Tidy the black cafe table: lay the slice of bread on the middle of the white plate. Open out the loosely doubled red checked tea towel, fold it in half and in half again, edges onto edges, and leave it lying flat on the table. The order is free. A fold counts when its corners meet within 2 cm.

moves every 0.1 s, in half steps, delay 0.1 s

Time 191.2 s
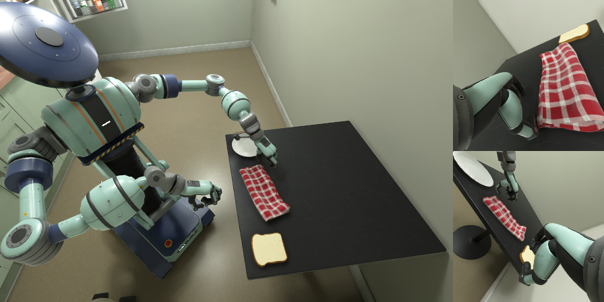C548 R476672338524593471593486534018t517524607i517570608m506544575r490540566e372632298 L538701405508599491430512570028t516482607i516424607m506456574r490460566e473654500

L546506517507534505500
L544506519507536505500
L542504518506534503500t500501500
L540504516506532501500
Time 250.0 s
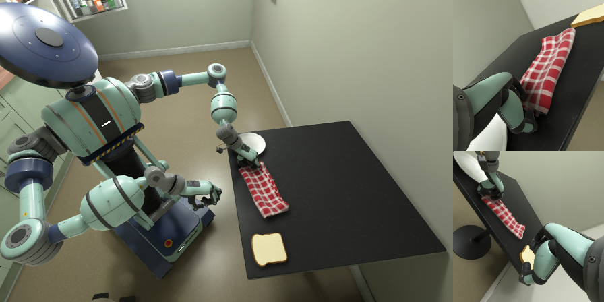C548 R476672338524593471593486534018t517524607i517570608m506544575r490540566e372632298 L517710407505600498406506534015t517475605i518433606m506457574r490460566e477640497

L500506504502494502500t500505501
Lt500499500i500501501m500500499r500500499
Lt501494500i501505500m500500497r500500497
Lt501494499
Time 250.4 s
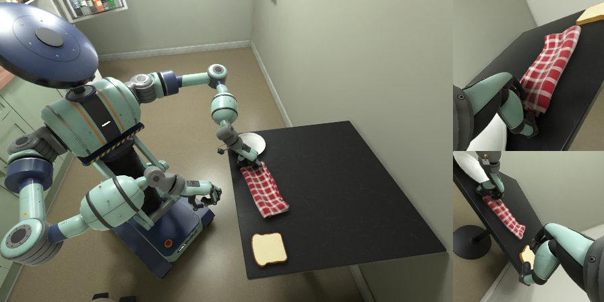C548 R476672338524593471593486534018t517524607i517570608m506544575r490540566e372632298 L518710407505600499405505530021t516479606i517430606m506457574r490460566e478640496

Lm500500497r500500497
Li500502500m500500497r500500497
Lt500499500i500501501m500500497r500500497
Lt500500501m500500497r500500497
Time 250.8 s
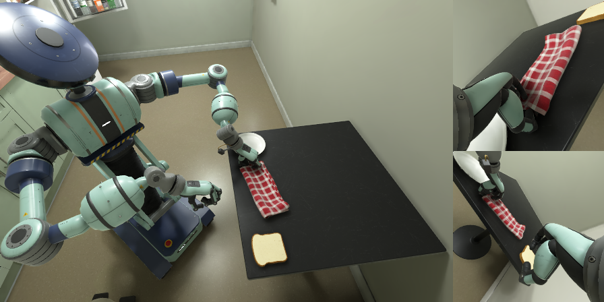C548 R476672338524593471593486534018t517524607i517570608m506544575r490540566e372632298 L518710408505600499405505529013t517474605i518434606m506456570r490460562e478640496

L496496504r500499498
L496488504m500499500r500499500
L498478504m500500502r500500502
L500472502t500498500i500502500
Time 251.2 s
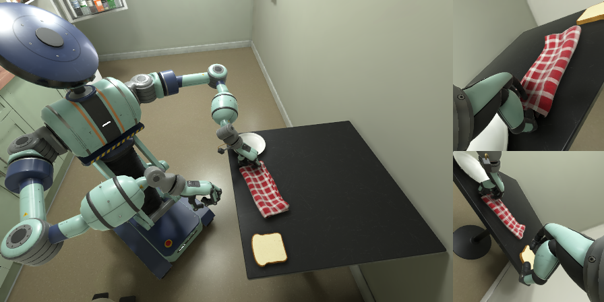C548 R476672338524593471593486534018t517524607i517570608m506544575r490540566e372632298 L518709408504600499405504529013t517473606i518434607m506456567r490459560e478640497

L500472502t500496499i500504499m500500499r499500500
L500478502500504498500t500500501i499499501m500501500r499500500
L498488502500506496500t500498500i500501501m500500505r500501505
L498496502t500499500
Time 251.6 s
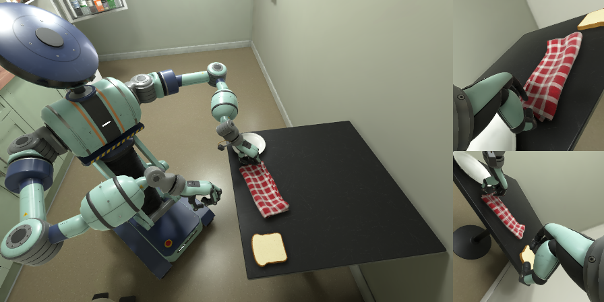C548 R476672338524593471593486534018t517524607i517570608m506544575r490540566e372632298 L518704408505600499405505530009t517471606i518437607m506456568r490459561e477638498

Lt500499500i500501500
L496498500i500501500
L490502499497502492500m500500501
L484506498492506485500t500499500i500502500
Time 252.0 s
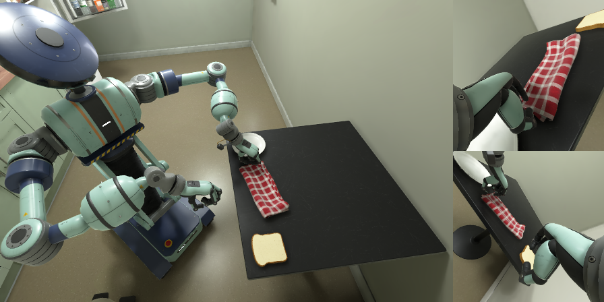C548 R476672338524593471593486534018t517524607i517570608m506544575r490540566e372632298 L518704408506600499405506532009t517470606i518437608m506456574r490460566e477638498

L486514499495506486500i500500501
L494518499i500499500
L496520500500500502500i500499500
L498516500
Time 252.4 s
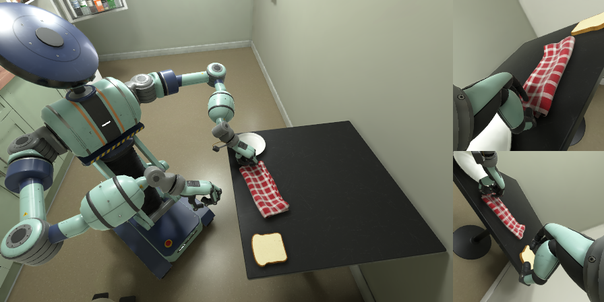C548 R476672338524593471593486534018t517524607i517570608m506544575r490540566e372632298 L516707407514599495407514535008t517469606i518437608m506457574r490460566e476640499

L498512500500500504500
L498508502501500506500t501502500i500499500
L500504502503496506500
L502504502502490504500
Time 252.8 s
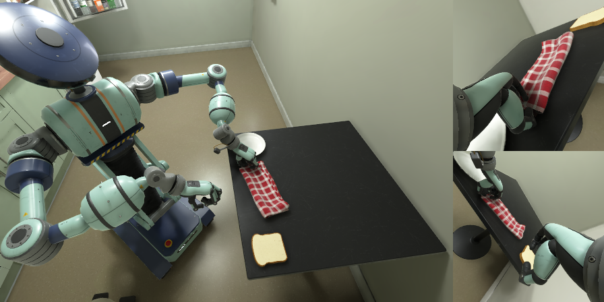C548 R476672338524593471593486534018t517524607i517570608m506544575r490540566e372632298 L516710407510599496407511535008t517469606i518437608m506457574r490460566e477641499

L502502502502490504500t499503501i499496500
L502502504502490504500
L504502504500490502500t499505501i499494501
L504504502500492502500
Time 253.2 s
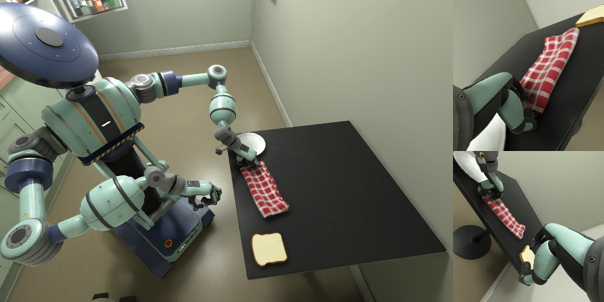C548 R476672338524593471593486534018t517524607i517570608m506544575r490540566e372632298 L517710407508600498404508528011t517472606i517434607m506457574r490460566e478641496

L502504502502492504500t500506501i499494501
L502504504502494504500
L502504504500496502500t500505501i499495501
hold
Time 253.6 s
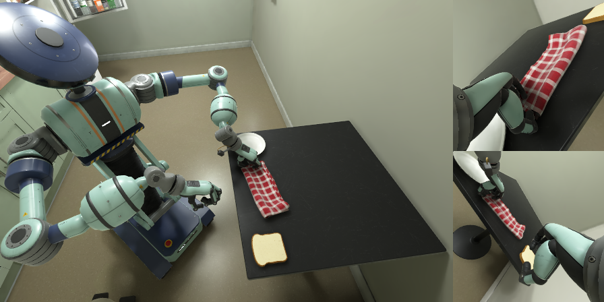C548 R476672338524593471593486534018t517524607i517570608m506544575r490540566e372632298 L518710407506600499403506523018t517476606i517430607m506457574r490460566e478641495

Lt499500500i500500501
Lt500496499i501504499m500500498r500499498
Lt500495499i501505499m500500497r500500497
L498508502502498502500t500497500i500503500m500500497r500500497
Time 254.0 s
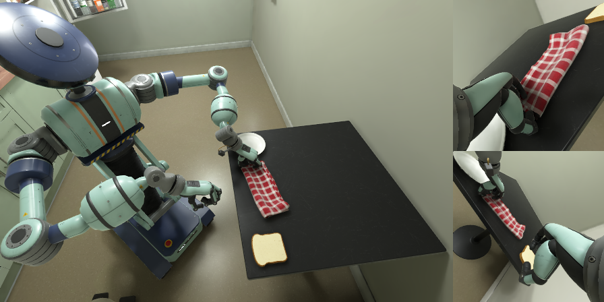C548 R476672338524593471593486534018t517524607i517570608m506544575r490540566e372632298 L518710407505600498403506522017t517476605i517431607m506456573r490460565e478641495

L500510502502496504500t500499501m500500497r500500498
L502510504502494504500t500501501i499499501m500500499
L502510504500494504500t500502501i499497501m500500502r500500502
L502510504500494502500t500506501i499493502m500500504r500500503
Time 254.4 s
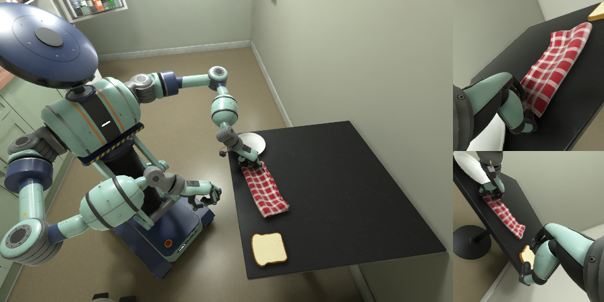C548 R476672338524593471593486534018t517524607i517570608m506544575r490540566e372632298 L518710407504600499402504519014t517474605i518434606m506456570r490460563e479641494

L503510506502496502500t500502501i499496502r500500503
L503510506502496502500t500505502i499493503
L502510504502496502500i499493503
L502510504502496502500t499508502i498489503
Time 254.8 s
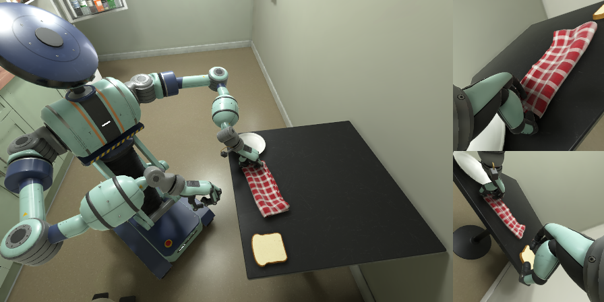C548 R476672338524593471593486534018t517524607i517570608m506544575r490540566e372632298 L519710407503600500401503516019t517478605i517430606m506456574r490460566e479641493

L503512506500496502500t499510502i498486502
Lt500510502i498486503
Lt500510501i498488502
L496514504502500502500
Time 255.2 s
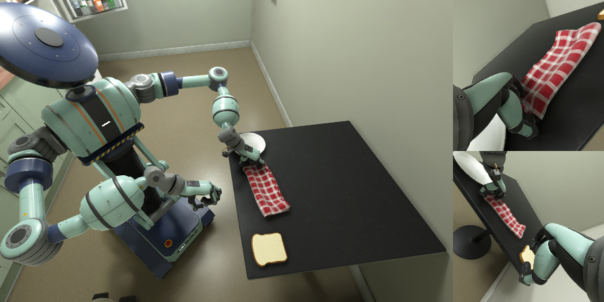C548 R476672338524593471593486534018t517524607i517570608m506544575r490540566e372632298 L520709407503600499401503514029t516482607i516420607m506456574r490460566e479641492

Lt500509500
Li499496501
Li500498502
Lt500508499i500499501
Li500500501
L494512505i500500501
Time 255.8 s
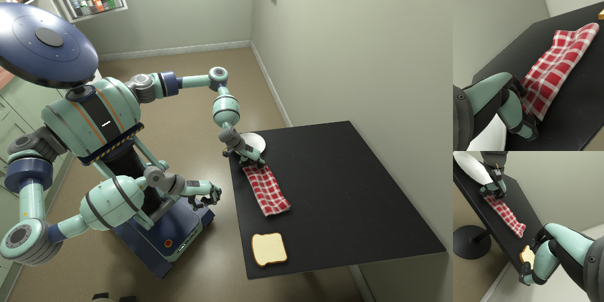C548 R476672338524593471593486534018t517524607i517570608m506544575r490540566e372632298 L520709407502600499401502514033t516485608i516418608m506456574r490460566e479641492

L494506505i500500501
L494500505i499500501
L496494504t500504499i499500501
L498488504t501501498i500501500
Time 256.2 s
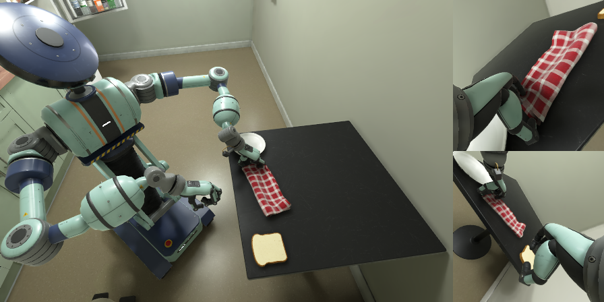C548 R476672338524593471593486534018t517524607i517570608m506544575r490540566e372632298 L520709407502600500401502514037t515490608i515419608m506456574r490460566e479641492

L499480506t501496499e506488485
L497470506t500495499i500502500e505488489
L497464508t500496499i500502499e503494492
L499462510e503494492
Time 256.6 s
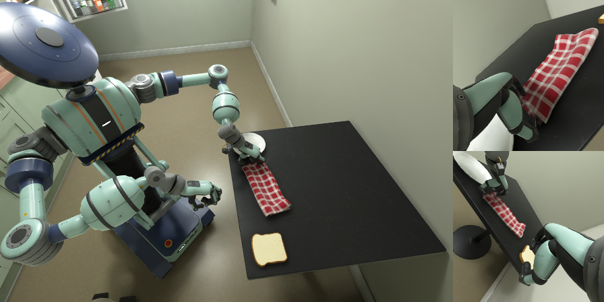C548 R476672338524593471593486534018t517524607i517570608m506544575r490540566e372632298 L520704408502600500401502514032t516486607i516421608m506456574r490460566e479639494

L505462510e505488489
L515470508500508500500e503490494
L527486507500520500500
L535496506500530500500
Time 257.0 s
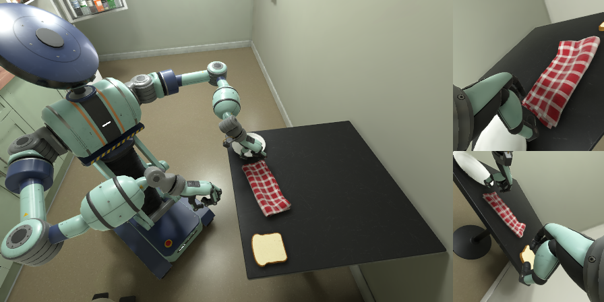C548 R476672338524593471593486534018t517524607i517570608m506544575r490540566e372632298 L522698410502600500402502519030t516485607i516422607m506456574r490460566e478636496

L539500508500534502500
L539500508500534502500
L539500506500534500500
L537502506500534500500
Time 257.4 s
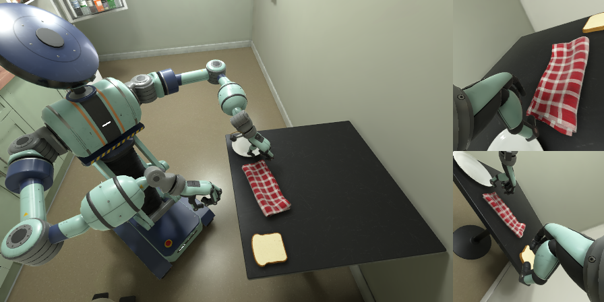C548 R476672338524593471593486534018t517524607i517570608m506544575r490540566e372632298 L531698411501600500409501542030t516485607i516422607m506456574r490460566e477635499

L537502508500532502500
L539504508500532500500
L539504508500534500500
L537508508500534500500
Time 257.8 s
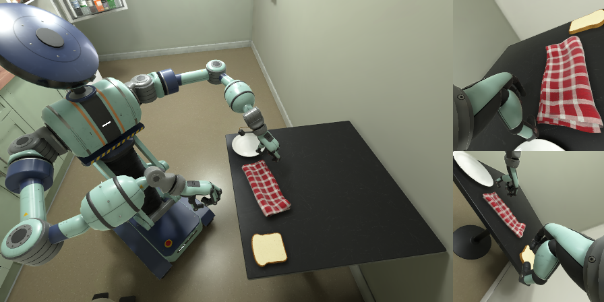C548 R476672338524593471593486534018t517524607i517570608m506544575r490540566e372632298 L540699413500600500422500563030t516485607i516422607m506456574r490460566e477636499

L537508506500534500500
L537510506500534500500
L537510506500534500500
L537512508500534500500
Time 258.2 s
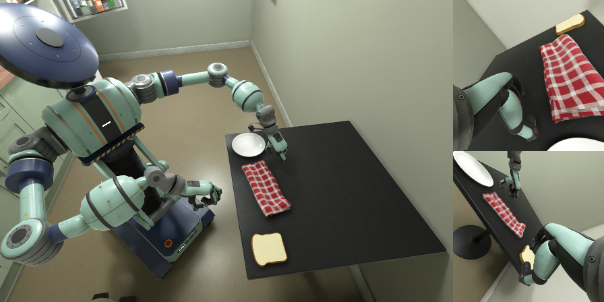C548 R476672338524593471593486534018t517524607i517570608m506544575r490540566e372632298 L549701414500600500440500580030t516485607i516422607m506456574r490460566e479637495

L537512508500534500500
L535514506500534500500
L533514507502534500500
L523510506500528500500
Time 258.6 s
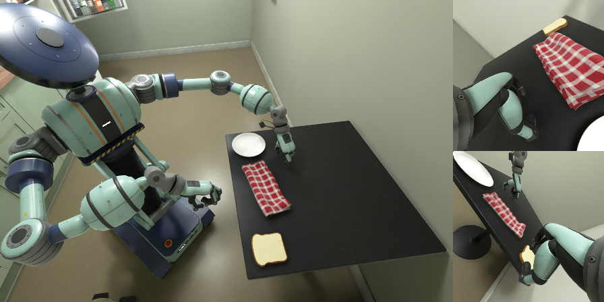C548 R476672338524593471593486534018t517524607i517570608m506544575r490540566e372632298 L557704415499600501462499592030t516485607i516422607m506456574r490460566e482642485

L508504503500514500500
hold
hold
hold
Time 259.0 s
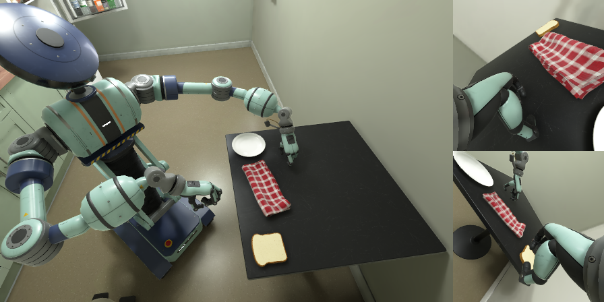C548 R476672338524593471593486534018t517524607i517570608m506544575r490540566e372632298 L560705416499600501470499596030t516485607i516422607m506456574r490460566e483644477

hold
L486490501496488498500
L474484501491476495500e496492537
L468482501489472493500e489488547
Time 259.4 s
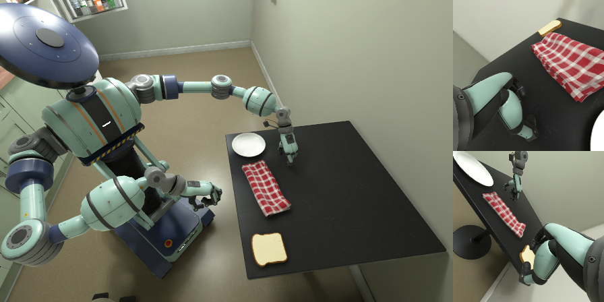C548 R476672338524593471593486534018t517524607i517570608m506544575r490540566e372632298 L559704416500600499465501594030t516485607i516422607m506456574r490460566e483644480

L468482499489470493500e492488537
L468484497489470495500
R498500500 L468488497491472495500
L468488499491472493500
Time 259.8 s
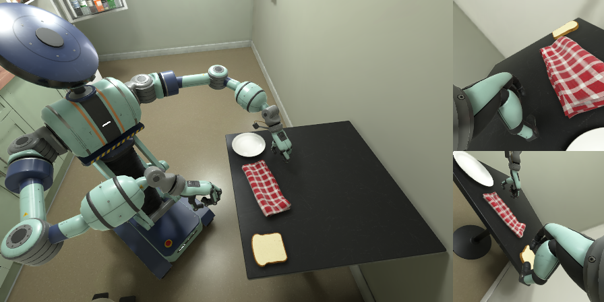C548 R476672338524593471593486534018t517524607i517570608m506544575r490540566e372632298 L553701415506600492446510583030t516485607i516422607m506456574r490460566e479639494

L468490499491470493500
L468492499491470493500
L468496497491470493500
L468498497491470491500
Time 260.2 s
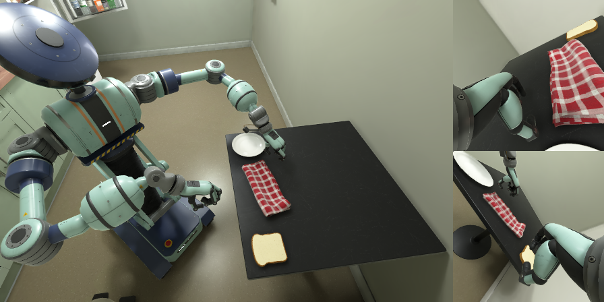C548 R476672338524593471593486534018t517524607i517570608m506544575r490540566e372632298 L547700414513598488430518569030t516485607i516422607m506456574r490460566e475637502

L472496497491472491500
L482496498493484495500
L492498501498494498500
hold
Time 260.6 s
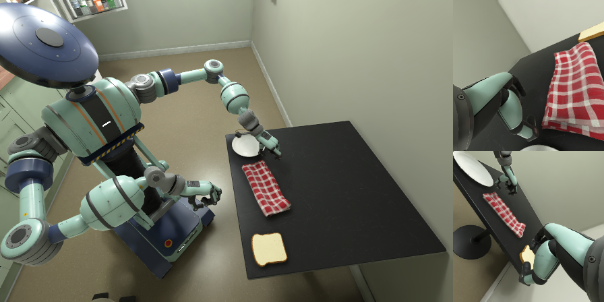C548 R476672338524593471593486534018t517524607i517570608m506544575r490540566e372632298 L542699413520597486422524557030t516485607i516422607m506456574r490460566e473638506

hold
L490496499502486502500t500498499i500502500
L479492496502472504500t501495499i501505500
L475492495503466506500t501492499i501508500
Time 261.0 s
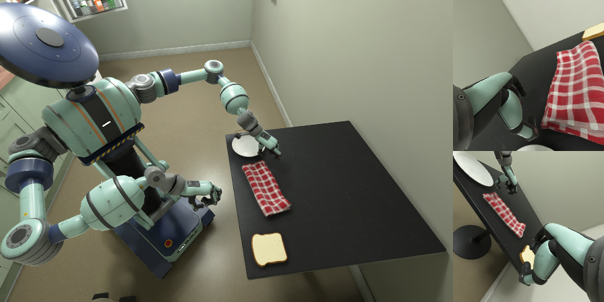C548 R476672338524593471593486534018t517524607i517570608m506544575r490540566e372632298 L541699413520597488417523551029t516484607i516423607m506456574r490460566e473639505

L476492497503466506500t501490500i501510500e522504457
L477492496503466506500t501490500i501511500e522500457
L477492496503466506500i501505500
L476494497503466506500i501505500
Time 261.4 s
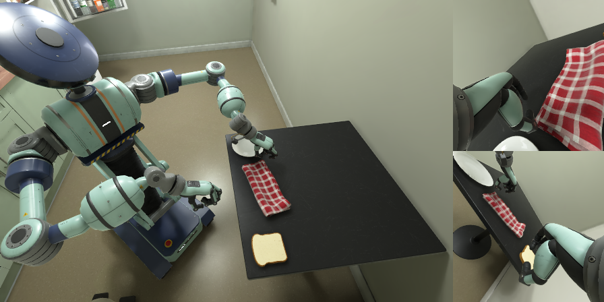C548 R476672338524593471593486534018t517524607i517570608m506544575r490540566e372632298 L537698412518598494406518529012t517472606i517435608m506456574r490460566e475639501

L477496496503468506500t500496500i500504500
L477496494501468508500t499505499i500503499
L477496496501466508500t500501499i501505498m500500497r500500497
L476498497501466506500t501500500i500501500m499500500r500500501
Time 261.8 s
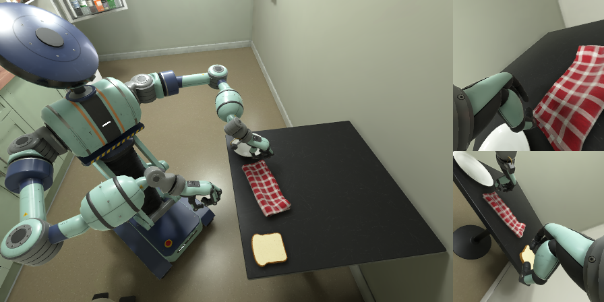C548 R476672338524593471593486534018t517524607i517570608m506544575r490540566e372632298 L532697411513599499401513505009t517471606i518439607m506456574r490460566e478639495

L477500496501466506500t501497501m500500501r500500501
L477502496501466506500t500496500m500500502
L478502498499468508500t500499500i500501500e515504448
L478502498499468508500t500497498i501504498m500500497r500500497
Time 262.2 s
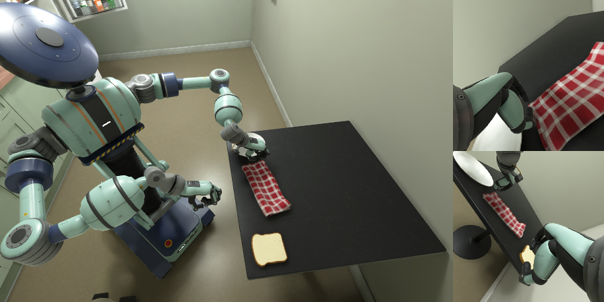C548 R476672338524593471593486534018t517524607i517570608m506544575r490540566e372632298 L527698410508600502402509480005t518468606i518440608m506457574r490460566e481641487

L478502498499466506500t500499500i500499500m500499500r500500499
L476506497499466506500i500498501m500500501r500500501
L476508497497466506500r500500502
L478506498497466506500r500500501
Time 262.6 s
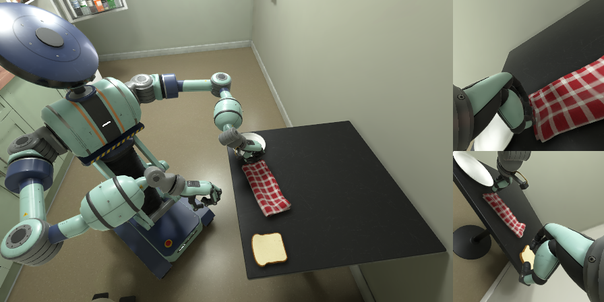C548 R476672338524593471593486534018t517524607i517570608m506544575r490540566e372632298 L522699409503600501410503456004t518467606i518439608m506456574r490460566e483642481

L478506498497466506500
L476508499497468506500
L478510498496468504500e504512459
L478510498496466504500e504502463
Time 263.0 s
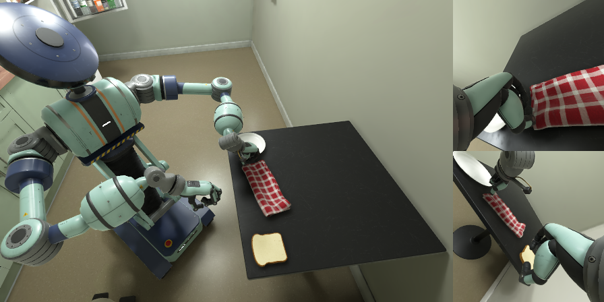C548 R476672338524593471593486534018t517524607i517570608m506544575r490540566e372632298 L517701408498600499424498435004t518467606i518439608m506457574r490460566e483645475

L478508498496468504500e504496465
L484504500498482502500
hold
hold
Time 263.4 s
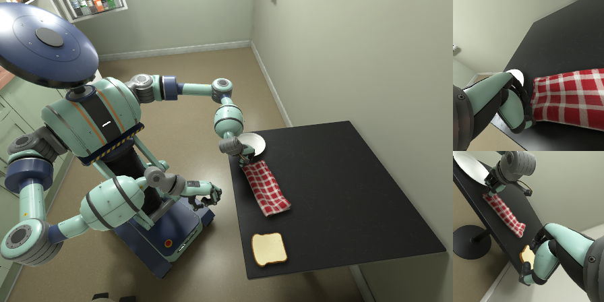C548 R476672338524593471593486534018t517524607i517570608m506544575r490540566e372632298 L514703407497600496437495423004t518467606i518439608m506457574r490460566e484644471

hold
L496506500498506502500t500502500i499498500
L494516501498510502500t500504500i499496500
L494522501500508500500
L496522502
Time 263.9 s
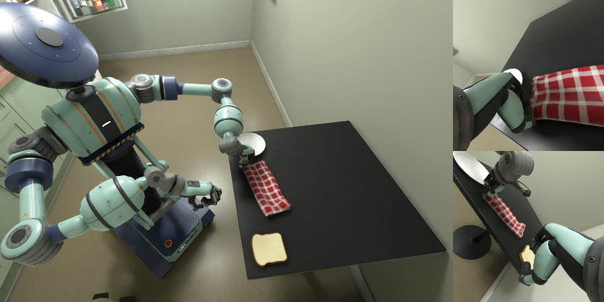C548 R476672338524593471593486534018t517524607i517570608m506544575r490540566e372632298 L513704407496600496434494425007t518469606i518437608m506457574r490460566e484645472

L498520500502500498500
L498518500502500496500
L498514500504500496500
L496508500504502496500t500502501i500498500
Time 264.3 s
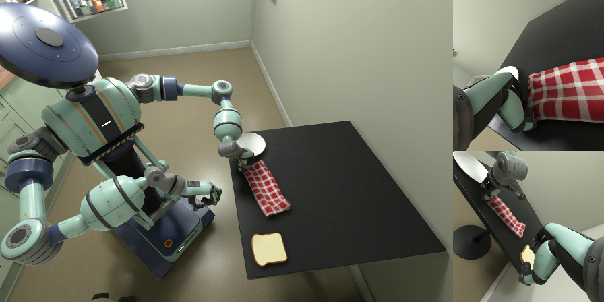C548 R476672338524593471593486534018t517524607i517570608m506544575r490540566e372632298 L513709407498600497433496426010t518471606i518435608m506457574r490460566e483647471

L494508501504508498500
L492508501504514498500t499503501i499497500
L492506501502516498500t499506502i499496501
L492506501502514500500i499496501
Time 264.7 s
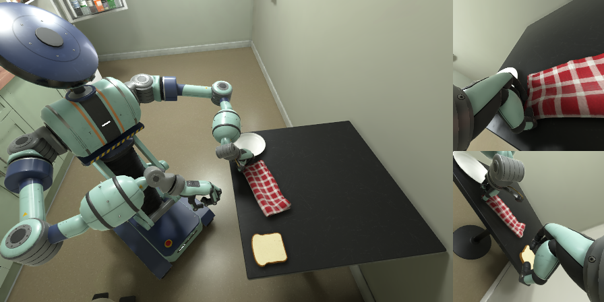C548 R476672338524593471593486534018t517524607i517570608m506544575r490540566e372632298 L513710407500600500429500429010t518470605i518434607m506457574r490460566e483647471

L492506501502512500500t498509502i499494501
L490506501502512500500t498509502
L492506501500512500500t498511502i499493501
L492506503500510500500t498510502i499493501
